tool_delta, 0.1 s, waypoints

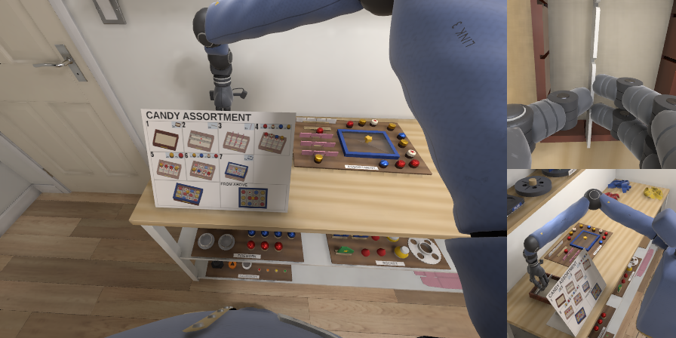R -110 491 661, -1 99 -11, -2 -11 -99, 0, tips 0 -10 175, 15 9 177, -15 9 177. Base. Camera 553, 0 75 67, 100 0 0

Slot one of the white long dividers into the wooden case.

R500497521498500500500t500518491i500485493m500487494 B500500500
